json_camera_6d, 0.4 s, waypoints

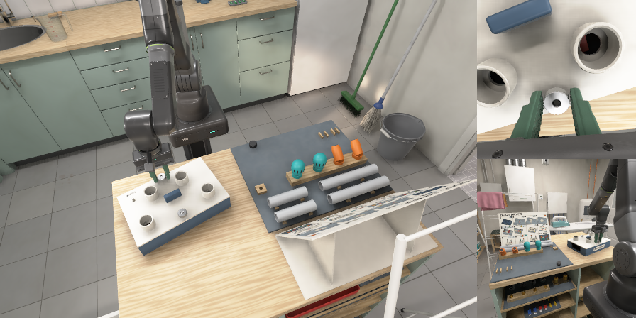R -251 58 930, 5 67 74, -95 26 -17, 29. Base. Camera 800, -5 -67 -74
{"arm": {"position": [-0.251, 0.058, 0.930], "rotation": [0.312, 0.697, -0.646, -0.949, 0.264, -0.174], "gripper": 0.029}, "base": [0.000, 0.000, 0.000]}

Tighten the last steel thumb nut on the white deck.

{"arm": {"position": [-0.250, 0.060, 0.930], "rotation": [0.266, 0.710, -0.652, -0.963, 0.230, -0.142], "gripper": 0.041}, "base": [0.000, 0.000, 0.000]}
